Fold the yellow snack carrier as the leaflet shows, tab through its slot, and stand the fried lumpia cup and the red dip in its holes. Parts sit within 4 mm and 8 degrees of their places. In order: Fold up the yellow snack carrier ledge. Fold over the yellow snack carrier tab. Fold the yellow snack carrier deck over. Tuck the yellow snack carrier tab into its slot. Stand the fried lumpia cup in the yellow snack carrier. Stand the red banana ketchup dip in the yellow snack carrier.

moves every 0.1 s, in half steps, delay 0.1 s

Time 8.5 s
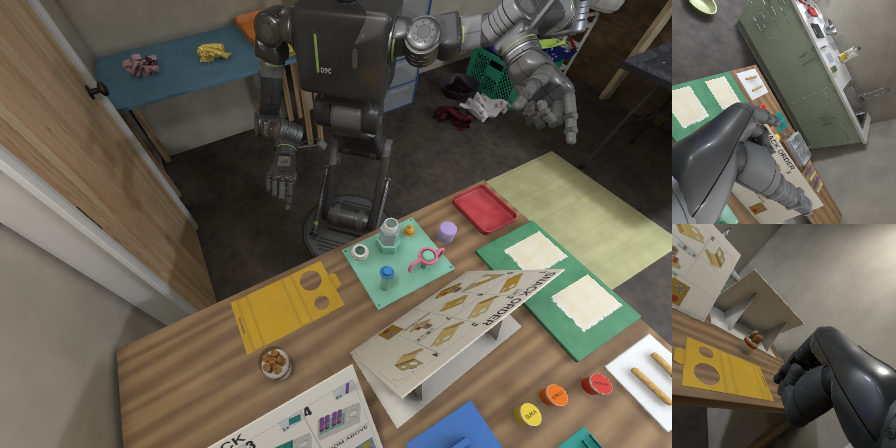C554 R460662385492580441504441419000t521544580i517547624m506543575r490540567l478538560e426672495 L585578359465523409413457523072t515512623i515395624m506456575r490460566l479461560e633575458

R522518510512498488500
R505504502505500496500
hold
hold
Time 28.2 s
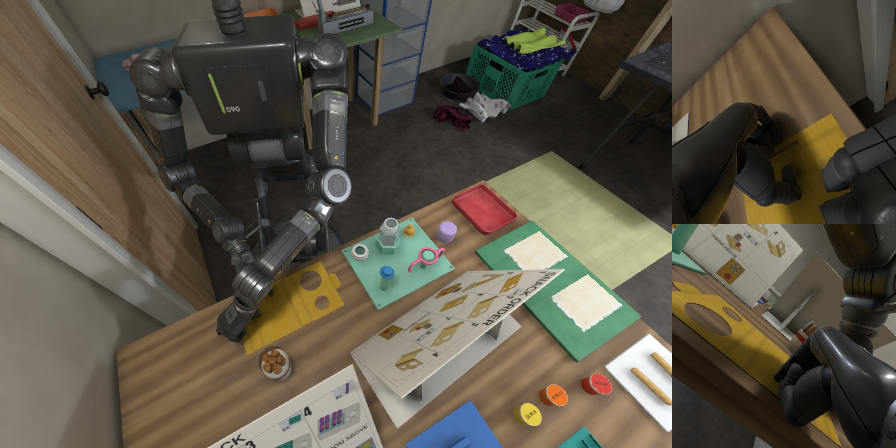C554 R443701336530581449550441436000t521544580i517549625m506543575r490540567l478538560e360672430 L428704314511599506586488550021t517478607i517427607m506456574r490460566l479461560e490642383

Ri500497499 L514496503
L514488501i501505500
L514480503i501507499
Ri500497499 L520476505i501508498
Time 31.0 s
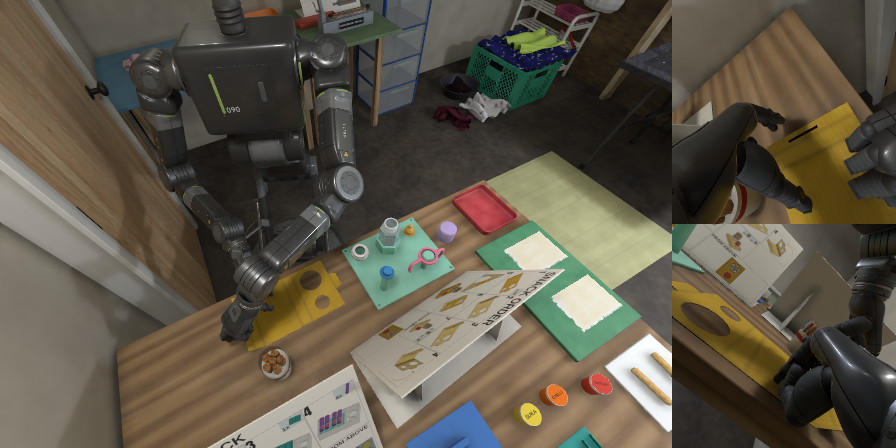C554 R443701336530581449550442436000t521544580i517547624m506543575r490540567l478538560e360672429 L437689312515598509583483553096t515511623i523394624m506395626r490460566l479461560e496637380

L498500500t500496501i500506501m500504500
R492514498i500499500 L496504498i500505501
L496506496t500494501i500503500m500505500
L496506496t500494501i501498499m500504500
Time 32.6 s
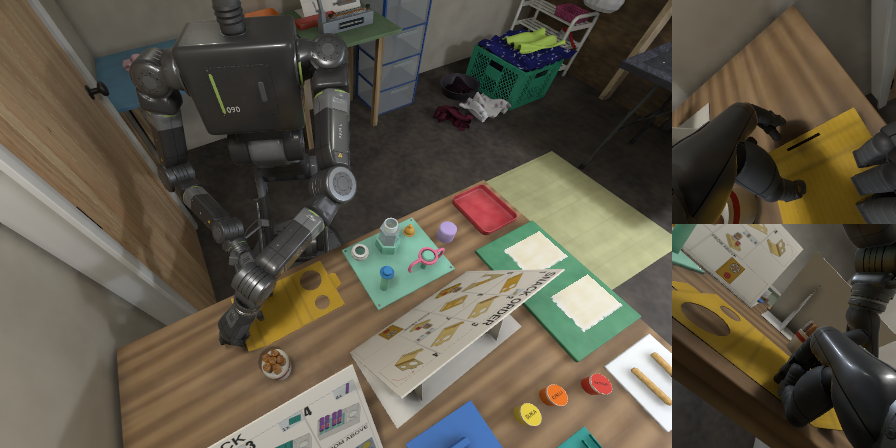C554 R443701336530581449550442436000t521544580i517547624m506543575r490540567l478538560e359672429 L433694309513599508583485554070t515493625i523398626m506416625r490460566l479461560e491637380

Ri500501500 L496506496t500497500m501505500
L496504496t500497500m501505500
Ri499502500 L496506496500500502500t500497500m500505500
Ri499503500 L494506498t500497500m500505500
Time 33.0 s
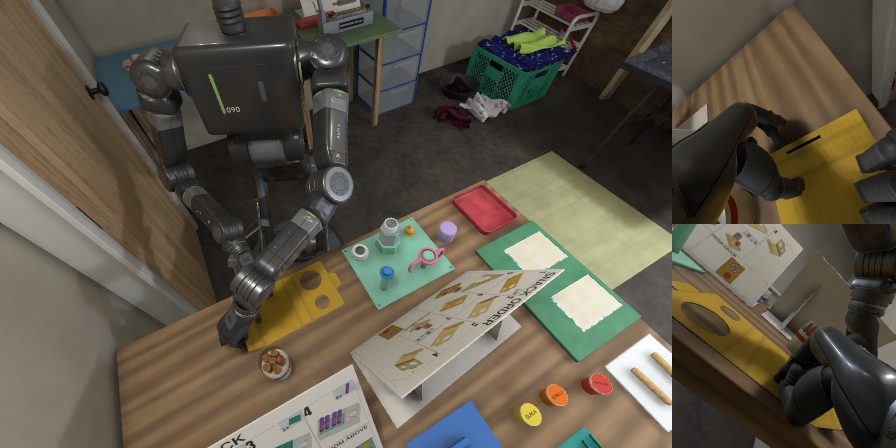C554 R443701336530581449550442436000t521544580i517547624m506543575r490540567l478538560e359672429 L432695309513599508583485554064t515489625i523398626m507423625r490460566l479461560e490637380

Ri499503500 L494506498498500502500t500497500m500505500
Ri499504501 L496506496t500497500m500505500e500496498
L498504496t500497500m500505500e502492496
Ri499504501 Lt500497500m500505500
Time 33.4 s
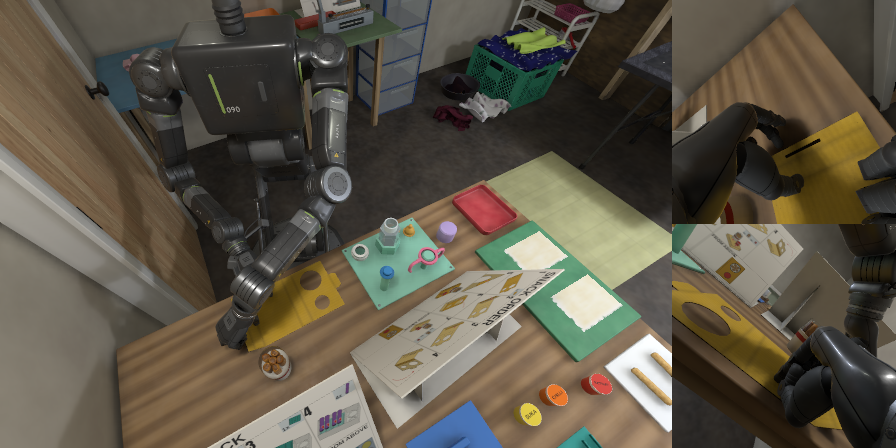C554 R443701336530581450550442436000t521544580i517549625m506543575r490540567l478538560e359672429 L431696308511599507583487554057t515486625i523398626m506429626r490460566l479461560e489637380

Ri499504500 Lt500497500m500505500
L500500500t500497500m500506500
Ri499504500 Lt500497500m500506500
Lt500497500m500506500
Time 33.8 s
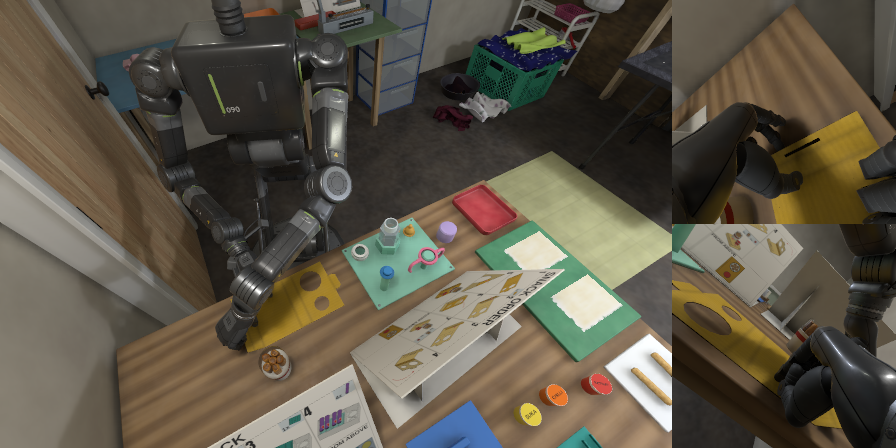C554 R443701336530581449550442436000t521544580i517550625m506543575r490540567l478538560e359672429 L431697308511599507583487554050t515482625i523398626m506436626r490460566l479461560e489636379

Lt500497500m500506500
Lt499496500m500506500
Lm500506500
Lt500496500m500506500
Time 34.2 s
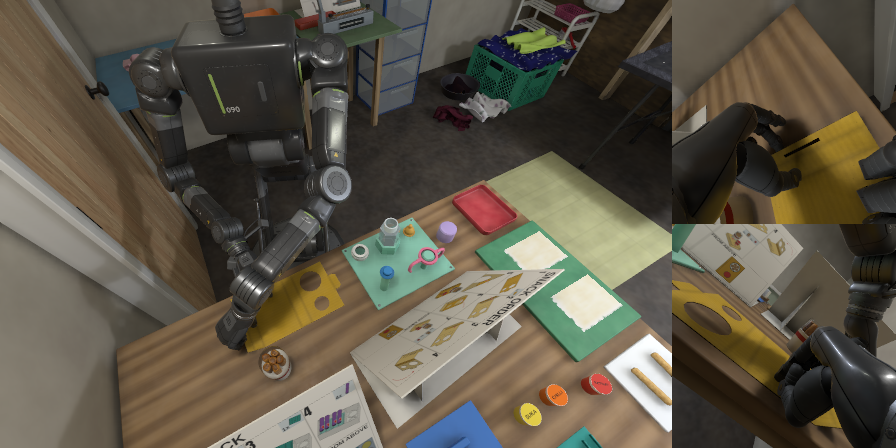C554 R442701336530581449550442436000t521544580i517550625m506543575r490540567l478538560e359672429 L431697308511599507583487554042t515478625i523398626m506444626r490460566l479461560e489636379

Lt500496499m500505499
Lt500496499
Lt500496500
hold
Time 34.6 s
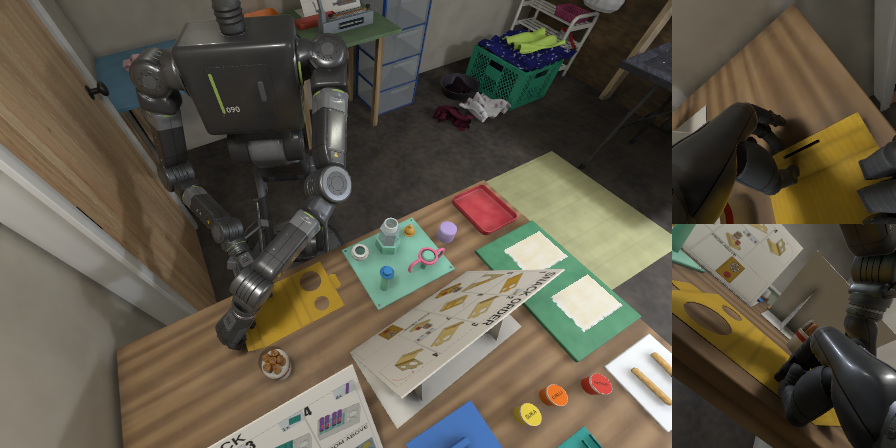C554 R442701336530581449550442436000t521544580i517550625m506543575r490540567l478538560e359672429 L431697308511599507583487554035t515474624i523398626m507448626r490460566l479461560e489636379

hold
Lt500497500
Lt500496500
hold
Ri499504500 Lt500497500
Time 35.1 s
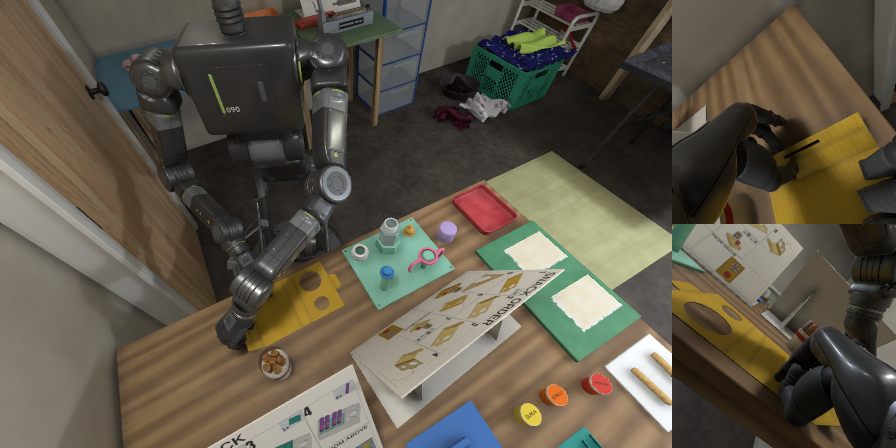C554 R442701336530581449550442436000t521544580i517550625m506543575r490540567l478538560e359672429 L431697308511599507583487554031t515470624i523398626m507448625r490460566l479461560e489636379

Lt500496500
Lt500498499i500499500m500502499
Lt502482493i500509502m499510494r500500498l500500498
Lt504467483i499519503m498518489r500500497
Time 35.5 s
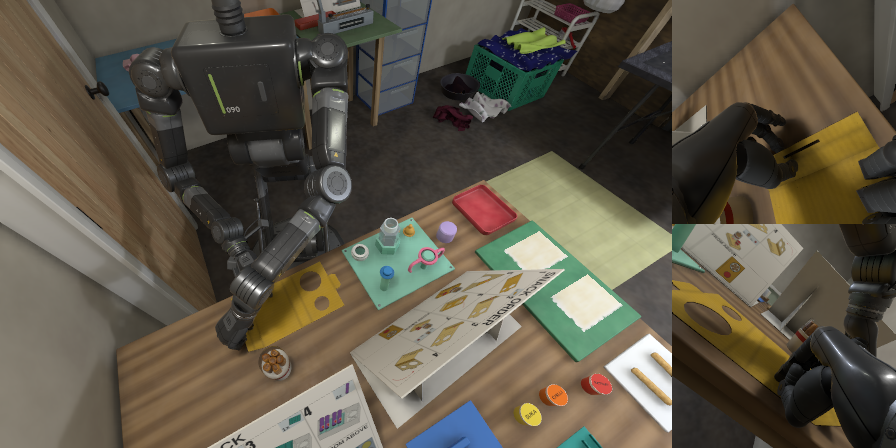C554 R442701336530581449550442436000t521544580i517550625m506543575r490540567l478538560e359672429 L431697308511599507583487554028t515467624i523398626m507449625r490460566l479461560e489636379

Lt505462478i499523503m497521486l501500497
Lt505468482m497522485r500500497
Ri499503500 Lt505472485i500508501m497525483r500500497l501499497
Ri499503500 Lt505475487i500504500m497528481r500500497
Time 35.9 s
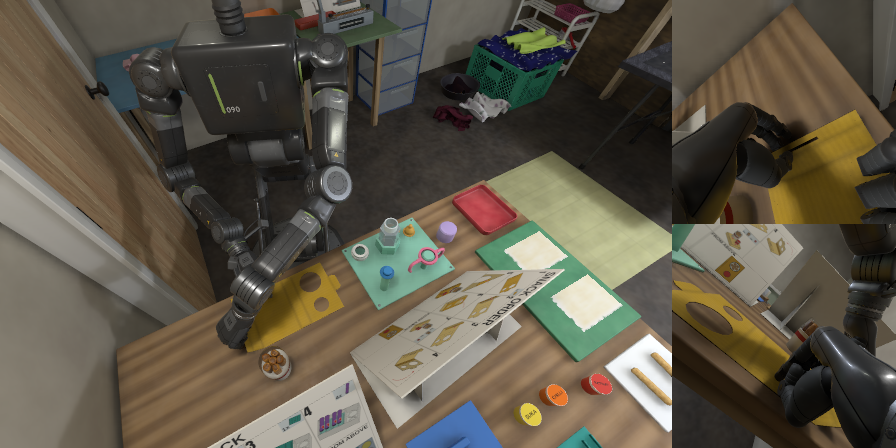C554 R442701336529581449550442436000t521544580i517551625m506543575r490540567l478538560e359672429 L431697308512599507583486553006t515456620i522422629m506447626r490460562l479461557e489636379

Ri499503500 Lm497529480r500500497l500500498
Lt505474486m496529479r500500497l500500498
Lt505464484i499512493m495532478l500500498
Ri499502500 Lt505461483i499512494r499499498l500499498
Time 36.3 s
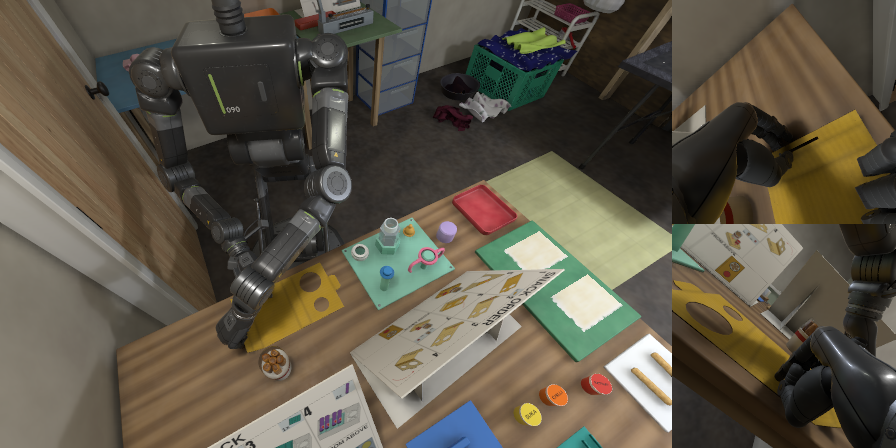C554 R442701336529581449550442436000t521544580i517551625m506543575r490540567l478538560e359672429 L431697308512599507584486553004t515455621i522426629m507447627r491460558l479460553e489636379

hold
Lt505464479i500499499m494537472l500499499
Lm493539471r500499499l500499499
Lt505467480m494538472
hold
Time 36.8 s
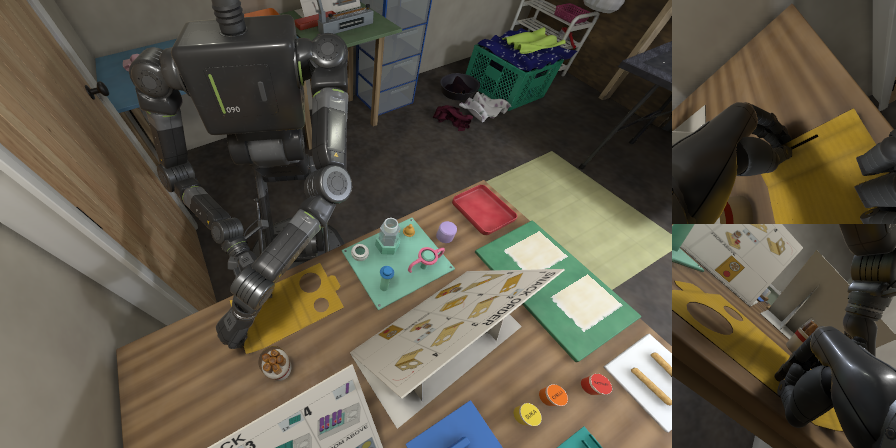C554 R442701336529581449550442436000t521544580i517551625m506543575r490540567l478538560e359672429 L431697308512599508584486553000t515448622i522434623m508442630r490459556l478458551e489636379

Li500501500r500498499
Ri499501500
L500500498494498506500
L502502500491498512500
L502504500489498517500t506469481i500501500m494538472
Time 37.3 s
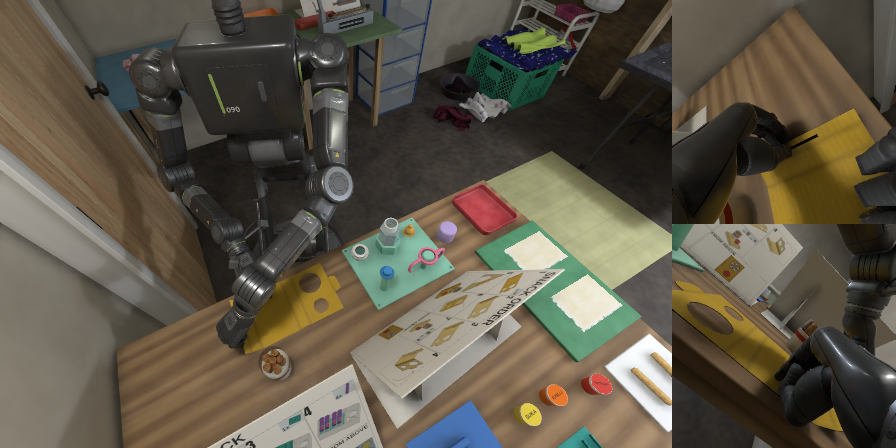C554 R442701336529581449550442436000t521544580i517551625m506543575r490540567l478538560e359672429 L431697308510599507584488553000t515448623i522433624m508442630r490457556l478458551e490637380

L502506500489498517500
L502510500489498517500
L502510500487498517500
Ri500500499 L502512500487498519500
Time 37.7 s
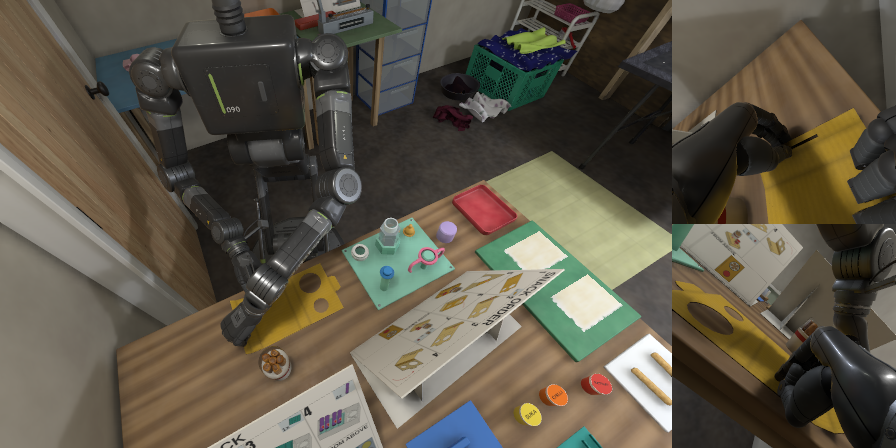C554 R442701336529581449550442436000t521544580i517551625m506543575r490540567l478538560e359672429 L431698308497600499584503554000t515448622i522433624m508442630r490457556l478458551e495642383

L504512502489500517500
L504512502489500517500
L504514502489498515500t506470482m494539471
L504514502492498510500
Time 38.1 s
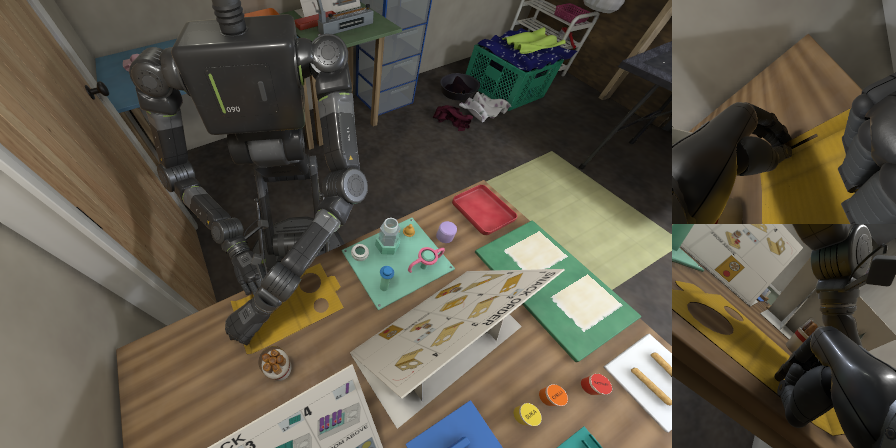C554 R442701336529581449550442436000t521544580i517551625m506543575r490540567l478538560e359672429 L431699308485598491583518553000t515447622i522433624m508442630r490457556l478458551e499647388

L502514500
L500508498502498496500t506471483
L498502496509498486500
Ri500499499 L494494496515498477500
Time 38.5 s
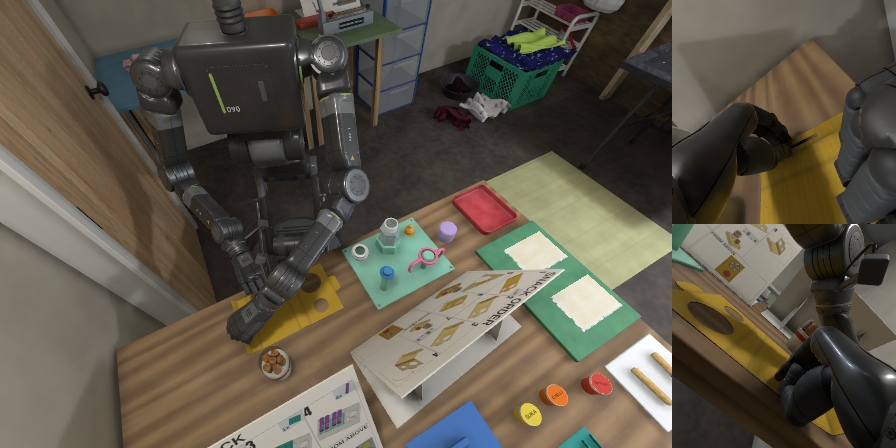C554 R442701336529581449550442436000t521544580i517551625m506543575r490540567l478538560e359672429 L431699309484598490583519553000t515447622i522433624m508441630r490457556l478458551e501649390

L494488494519498471500
L496488496513498477500t506472483i500501500m493542467
L498492498506498490500
hold
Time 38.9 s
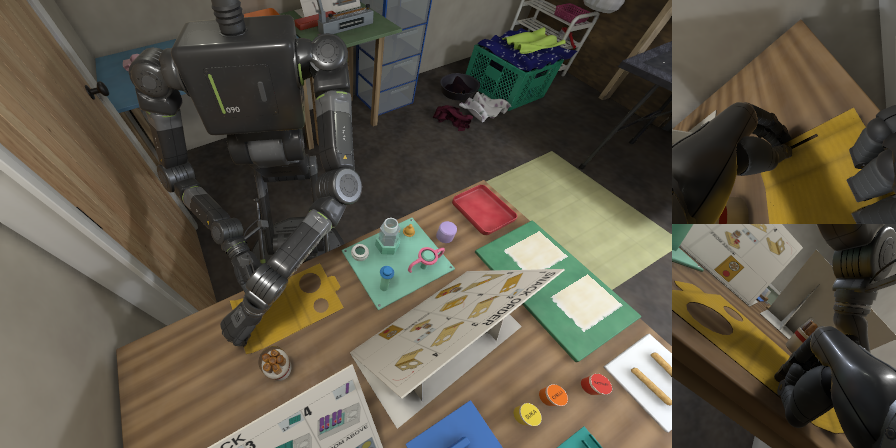C554 R442701335529581449550442436000t521544580i517550625m506543575r490540567l478538560e359672429 L431697308500600500584500554000t516447622i522433624m508441630r490457556l478458551e495642384

hold
Lm493541468
hold
Ri500500499 Lt504481491m496529483
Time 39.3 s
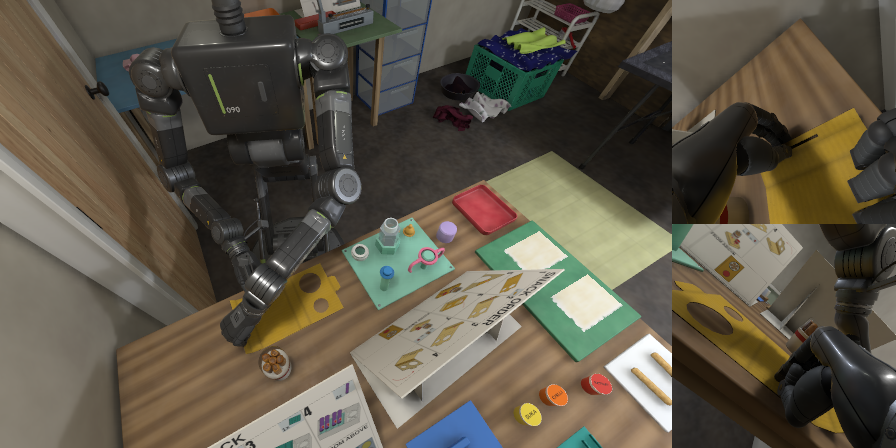C554 R442701335529581449550442436000t521544580i517550625m506543575r490540567l478538560e359672429 L431697308500600501584500554000t516447622i522433624m508441630r490457556l478458551e495642383

Lt501495498i499500500m499508497
Lt500501500i500499500m500499500
Li500498500m500499499
Lt500501499i500497500m500499499
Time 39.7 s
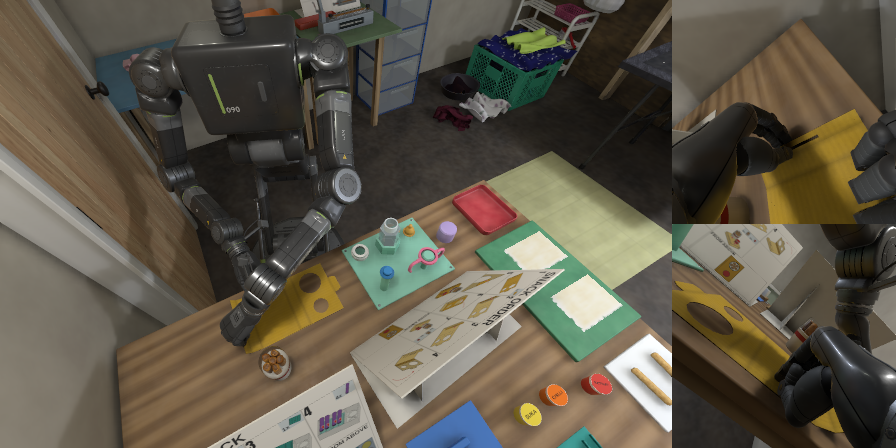C554 R442701335529581449550442436000t521544580i517550625m506543575r490540567l478538560e359672429 L431697308500600500584500554000t515450623i522432624m508439631r490457556l478458551e495642383

Ri500501500 Lt500502498i500497500m500499499
Lt500511499i500493501m499495498r500501502l500501501
Lt500524500i501487501m499487497r500504503l501502505
Lt500528501i501482501m499485497r500501505l500501503
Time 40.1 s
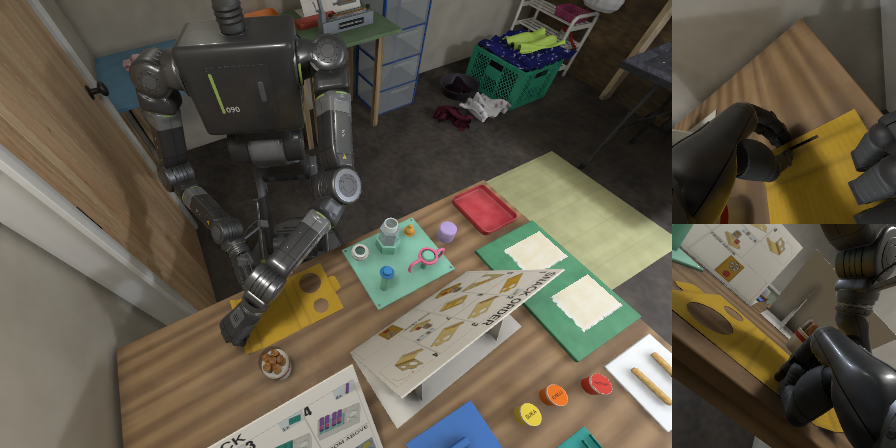C554 R442701335529581449550442436000t521544580i517551625m506543575r490540567l478538560e359672429 L431697308500600500584500554011t515457622i522426625m507435629r490458557l478459552e495642383

Lt500522502i501483501m499489497r500501504l501502503
Li501490500m499496498r500499505l501502503
Li500498499m500500499
Li500502500r500500503l500500502
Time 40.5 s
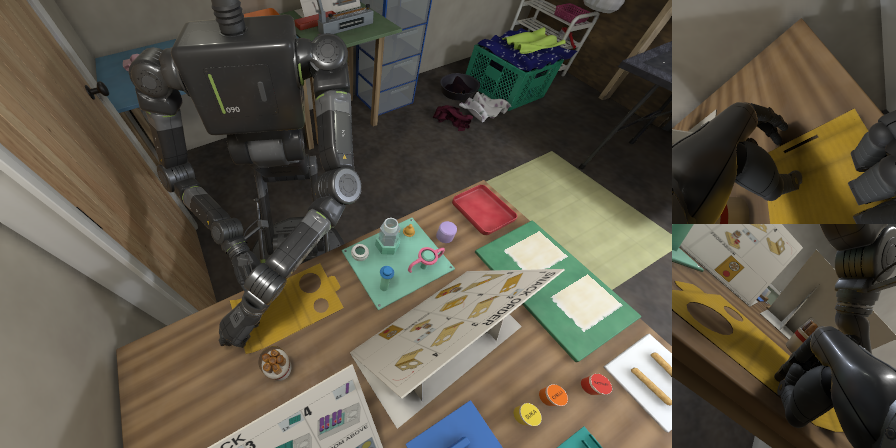C554 R442701335529581449550442436000t521544580i517551625m506543575r490540567l478538560e359672429 L431697308500600500584500554053t515483624i524407626m506422625r490459563l479462557e495642383

Li500503500
Li500504500r500500502l500500501
Li500504500r500500501l500500501
Li500504500
Li500504500
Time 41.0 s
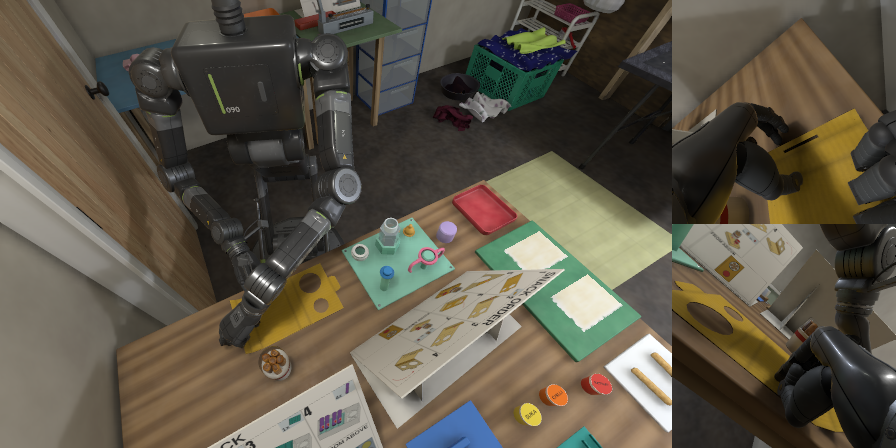C554 R442701335529581449550442436000t521544580i517551625m506543575r490540567l478538560e359672429 L431697308500600500584500555051t515484624i524412625m506423625r490459566l479462559e495642383

Li500505500
Li500505500
Li500504500
Li500504500
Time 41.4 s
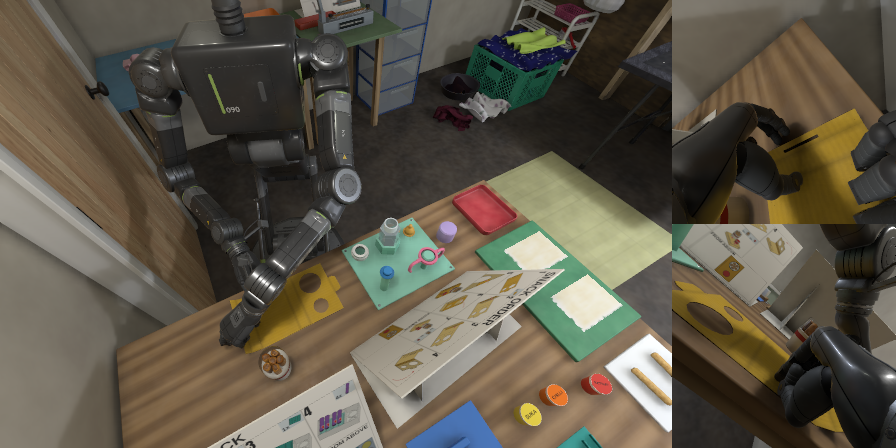C554 R442701335529581449550442436000t521544580i517551625m506543575r490540567l478538560e359672429 L431697308500600500584500555048t515484624i524418626m506423625r490459566l478461559e495642383

Li500504500
L500498500502500498500
L500496500502500496500
L500494498504500494500
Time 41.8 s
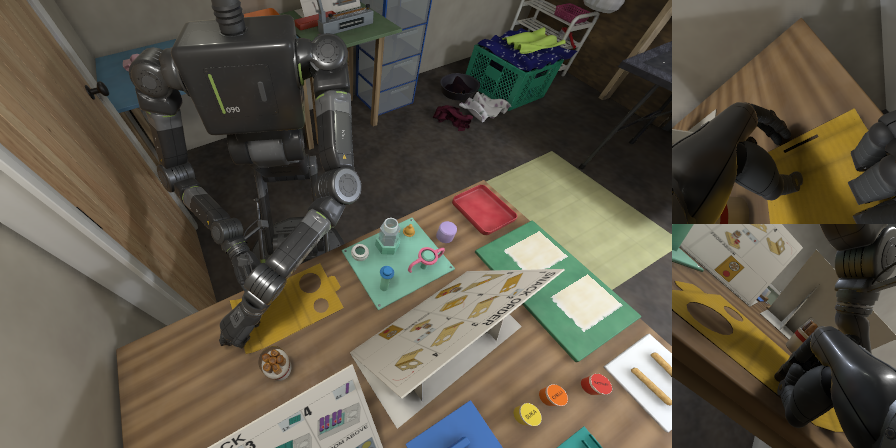C554 R442701335529581449550442436000t521544580i517551625m506543575r490540567l478538560e359672429 L431697308501600501584499555045t515484624i523423626m506423625r490459566l478461559e495642383

L500492498506500492500
L498488498508500490500
L496484498508500490500
L498482498507500488500
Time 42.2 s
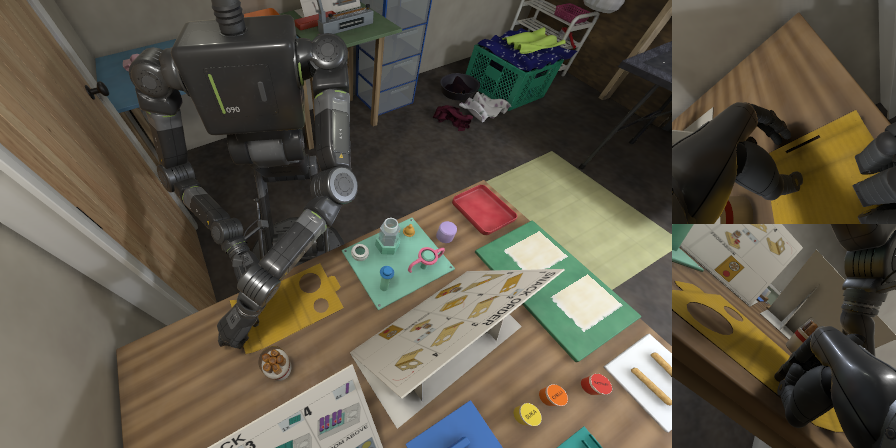C554 R442701335529581449550442436000t521544580i517551625m506543575r490540567l478538560e359672429 L431696308507600504584492554045t515484624i523423626m506423625r490459566l478461559e492639381

L500478500507500488500
L506478504507500488500
L510478506508500490500
L514484507506500492500
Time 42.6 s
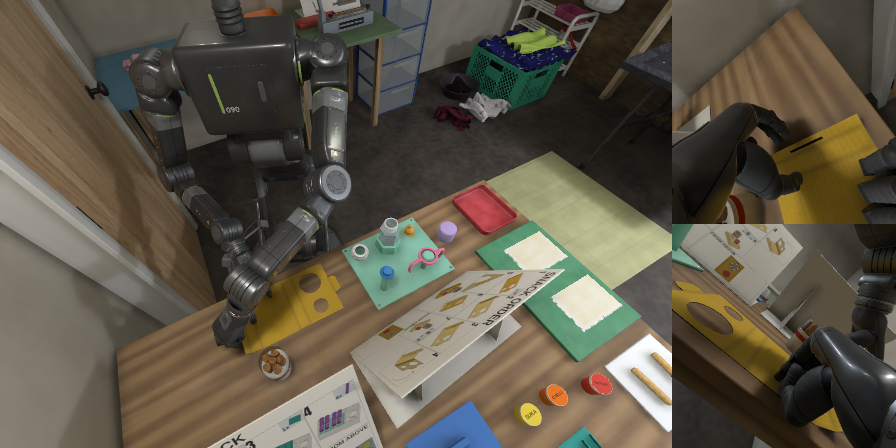C554 R442701335529581449550442436000t521544580i517551625m506543575r490540567l478538560e359672429 L431692308515598510582482554045t515484624i523423626m506423625r490459566l478461559e489634378

L516488507
L512496505502500498500
L506498502
hold
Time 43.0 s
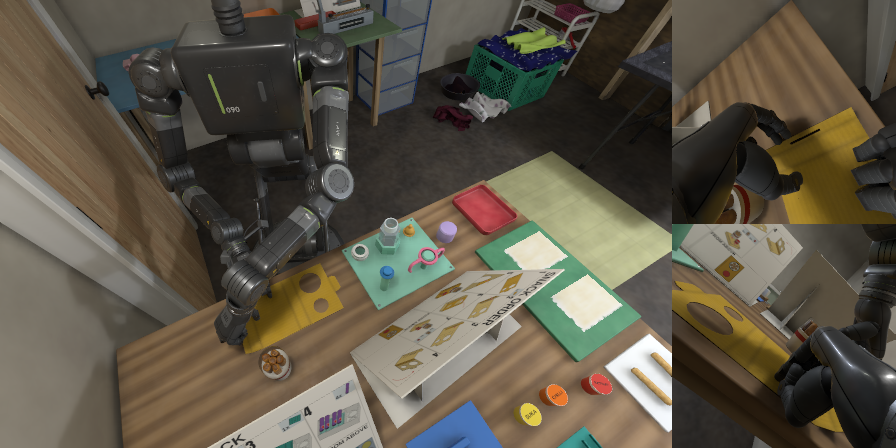C554 R442701335529581449550442436000t521544580i517551625m506543575r490540567l478538560e359672429 L434689310519597512582477553045t515484624i523423626m506423625r490459566l478461559e490633377

hold
R498510498 L492514494500502500500e488488495
R498510494 L485526489500506500500e472480491
R498512494 L494520492e484486495
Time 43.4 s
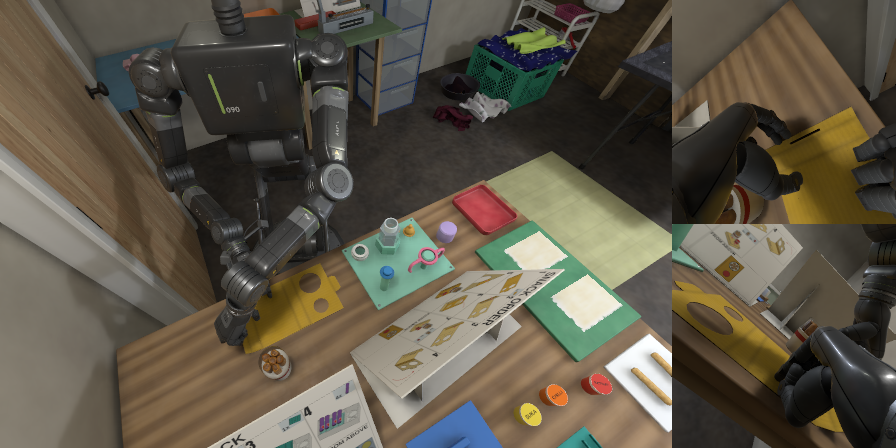C554 R442701335529581449550442436000t521544580i517550625m506543575r490540567l478538560e359672429 L433690309519597513582477553045t515484624i523423626m506423625r490459566l478461559e489632377

R498512496 L508506502e514496497
Ri499502500 L522494509e540500500
Ri499503500 L529488513e548502502
L531494513
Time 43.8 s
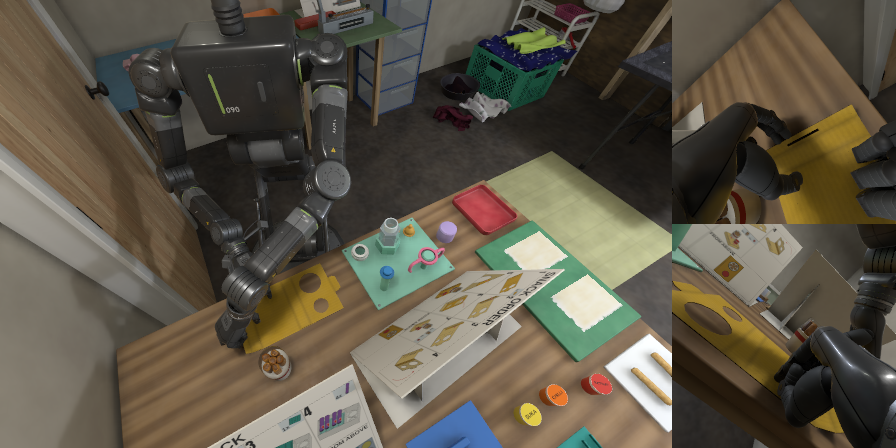C554 R442701335530581449550442436000t521544580i517549625m506543575r490540567l478538560e359671428 L434692309520597512583477551046t515484624i524423626m507421625r490459566l478461559e490630376

L525504511m500503500
Ri499504500 L518512509
L510512504
L506518502m499503500
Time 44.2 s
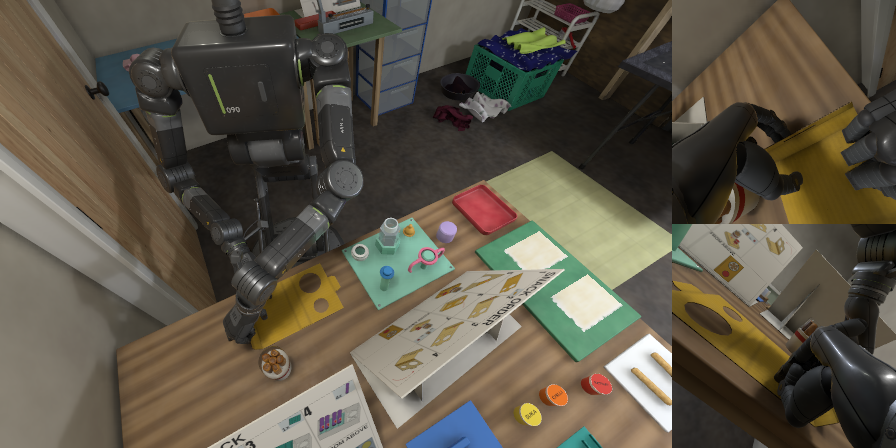C554 R442701335530581449550442436000t521544580i517549625m506543575r490540567l478538560e359671428 L438692311520597512583477551046t515483624i524423626m507422626r490459566l478461559e496631377

Ri499505501 L504522502
L504520502m499503499
L506514502m500503499
L504510502
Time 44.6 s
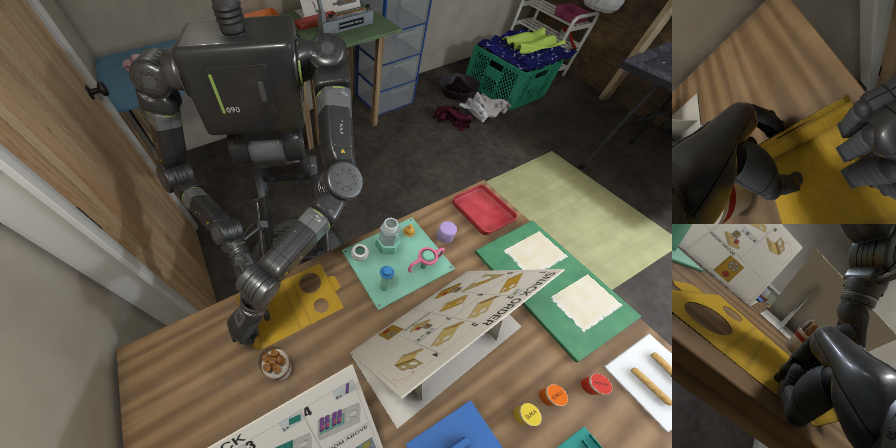C554 R442701335530581449550442436000t521544580i517549625m506543575r490540567l478538560e359671428 L439696312520597512583477551045t515483624i524423626m506423626r490459566l478461559e496633377

Ri499505501 L502502500
L494488496r500501501
L486474493
L478472493
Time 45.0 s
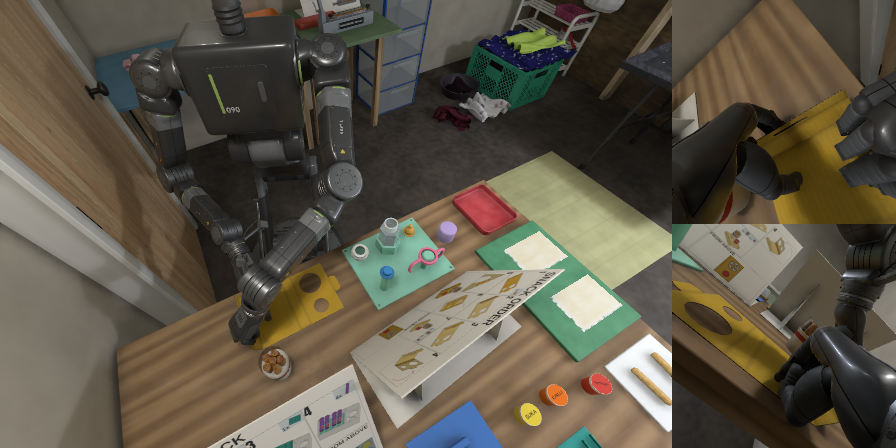C554 R442701335530581449550442436000t521544580i517550625m506543575r490540567l478538560e359671428 L439697311520597512583477551045t515483624i523423626m506423625r490460566l478461559e496633377

L476480495m501502499
Ri499505501 L478500497
L480514499
Lm500499501
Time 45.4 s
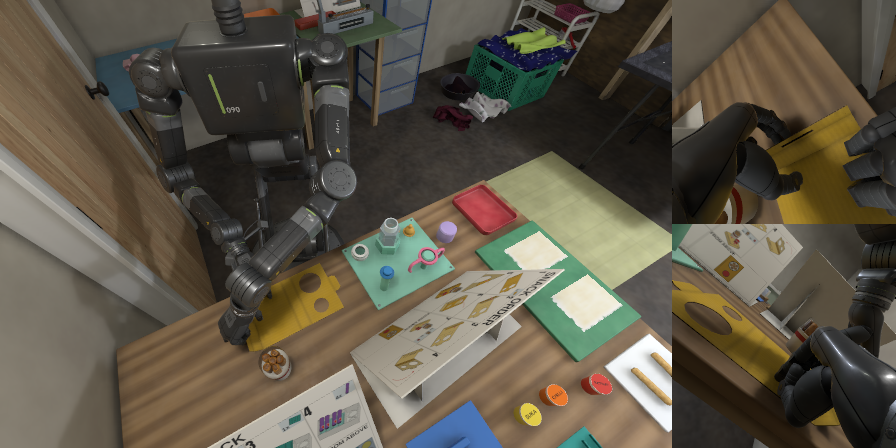C554 R442701335529581449550442436000t521544580i517550625m506543575r490540567l478538560e359671428 L434693310520597512583477551044t515483624i523423626m507425625r490460567l478461559e491631376

L496504500m499498501
hold
Lm500499500
L500498498
R498512494 L495488486500498500500e490480492
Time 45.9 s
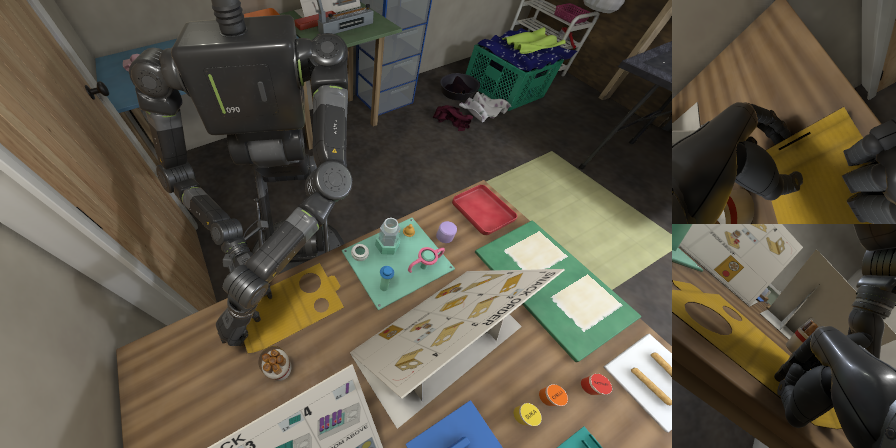C554 R442701335529581449550442436000t521544580i517551625m506543575r490540567l478538560e359671428 L433695311520597512583477551045t515483624i523423626m506423625r490460567l478461559e489631376

L493478476e479468485
R498512494 L501480482500498500500e494478490
L512490497e516496499
Ri499504500 L518496505
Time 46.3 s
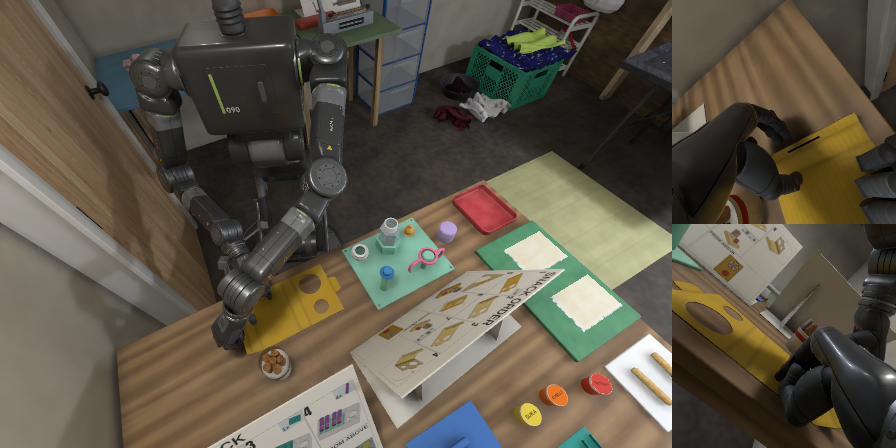C554 R442701334530581449550442436000t521544580i517551625m506543575r490540567l478538560e359672428 L432692307520597512582477552045t515483624i523423626m506423625r490460567l478461559e487627374

L518502509
L518502509
Ri499503500 L521500511500500500500
Ri499503500 L523502511
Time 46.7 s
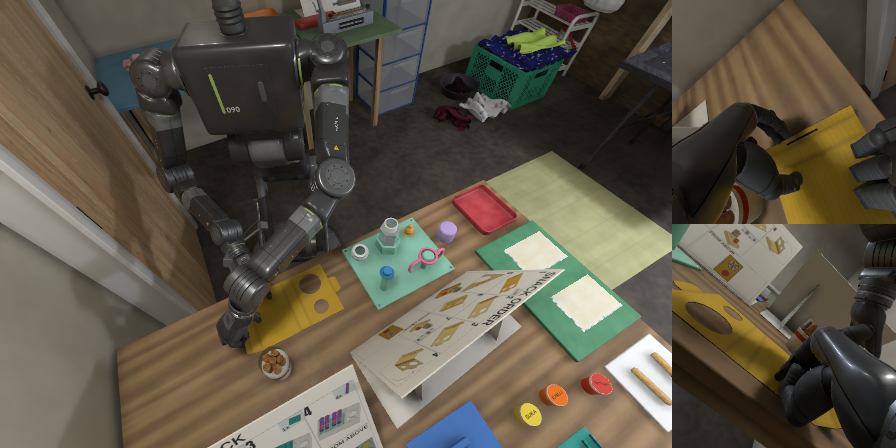C554 R442701334529581449550442436000t521544580i517551625m506543575r490540567l478538560e359671428 L435691309519597512582477552046t515483624i524422626m507421625r490460567l478461559e492628375

L523508511m500503500
L520514509
L514518505m500503500
L506518502
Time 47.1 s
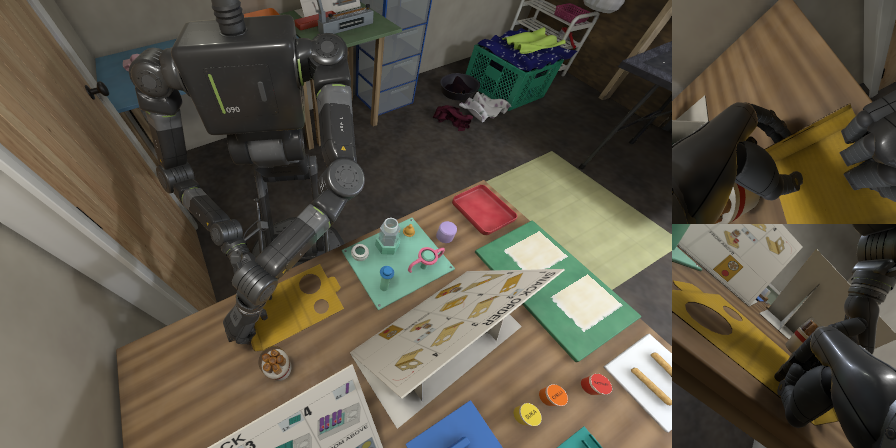C554 R442701334530581449550442436000t521544580i517551625m506543575r490540567l478538560e359671428 L438692311519597512582478552046t515483624i524423626m507422625r490460567l478461559e497630376

L504520500m499503500
L504520502
L506516502
L506510502m500503499
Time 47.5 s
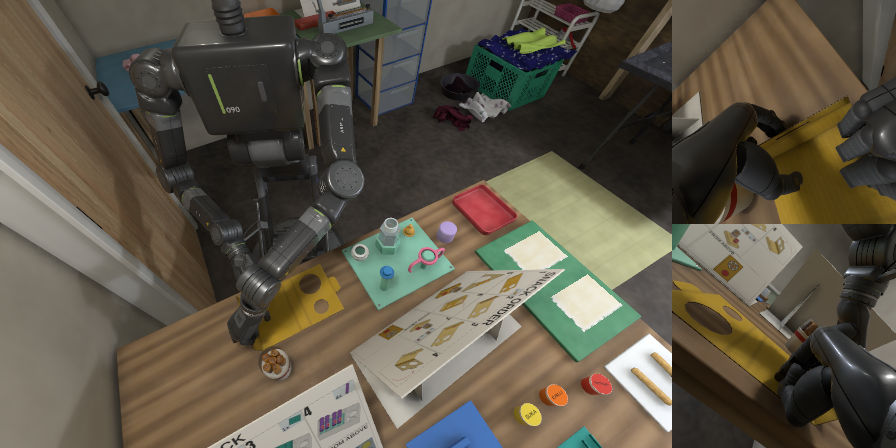C554 R442701334530581449550442436000t521544580i517550625m506543575r490540567l478538560e359671428 L439696311519597512582477552045t515483624i524423626m506423626r490460567l478461559e497631377

L502502500
L496488496
L488474493
L478470491
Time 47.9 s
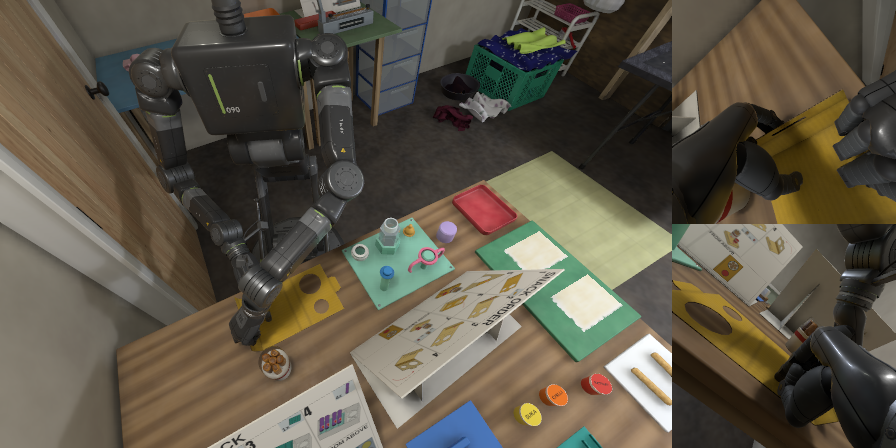C554 R442701334530581449550442436000t521544580i517550625m506543575r490540567l478538560e359671428 L439697311520597512582477552045t515483624i524423626m506423625r490460567l478461559e497632377

L472480495
L476500499
L482512499
L490512500m500499500
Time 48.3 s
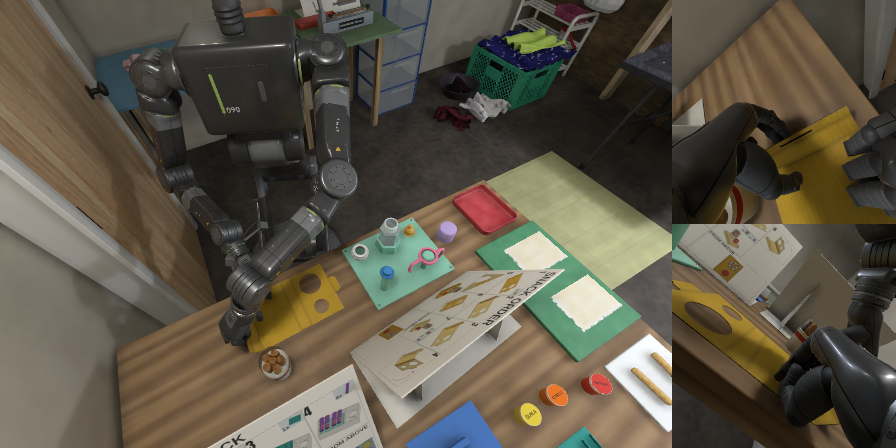C554 R442701334529581449550442436000t521544580i517551625m506543575r490540567l478538560e359671428 L434693310519597512582477552044t515483624i523423626m506425625r490460567l478461559e492630376

hold
L500500500m500498500
hold
L500498496
